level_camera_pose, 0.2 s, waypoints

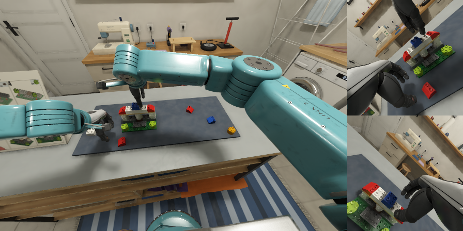R -140 317 385, -1 100 1, -14 -1 99, 41, tips 16 19 124, 24 75 125, 7 75 125. L -254 373 259, 1 100 0, 23 0 -97, 46, tips 15 -16 124, 24 -77 125, 6 -77 126. Base. Head -7 47. Camera 1318, 0 73 68, 100 0 0
R465579346499600501486499599041t500500500i500500500m500500500 L436593315501600500523500403046t500500500i500500500m500500500 B500500500 E500500

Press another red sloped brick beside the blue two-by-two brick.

R489580350499600500487500599042t500499500 L445600314500600501529501404046 B500501500 E501500
